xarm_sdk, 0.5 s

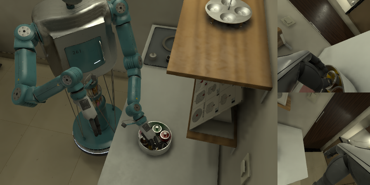R 547 -125 392, 0 0 -100, 100 0 0, 96, tips 15 -12 123, 21 106 124, 4 106 125. L 615 133 56, 33 8 -94, -92 -21 -34, 16, tips 15 -30 124, 20 -62 125, 4 -62 126. Base. Camera 1162 -214 1319, -56 28 -78, 47 88 -2
right.set_servo_cartesian([547.3, -125.2, 391.7, -180.0, 0.0, 90.0])
right.set_gripper_position(850)
right.move_thumb(15.0, -12.0, 123.1)
right.move_index(21.2, 105.6, 124.3)
right.move_middle(4.0, 106.3, 125.3)
left.set_servo_cartesian([614.7, 133.3, 56.3, -160.2, 0.0, -77.0])
left.set_gripper_position(144)
left.move_thumb(15.0, -30.4, 123.8)
left.move_index(20.3, -61.7, 125.4)
left.move_middle(3.6, -61.7, 125.6)
base.move(0.0, 0.0, 0.0)

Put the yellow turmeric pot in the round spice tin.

left.set_servo_cartesian([608.7, 138.8, 84.9, -160.2, 0.0, -76.3])
left.set_gripper_position(166)
left.move_thumb(15.0, -30.2, 123.9)
left.move_index(20.8, -63.7, 125.4)
left.move_middle(3.6, -63.7, 125.7)
base.move(-0.1, 0.0, 0.0)
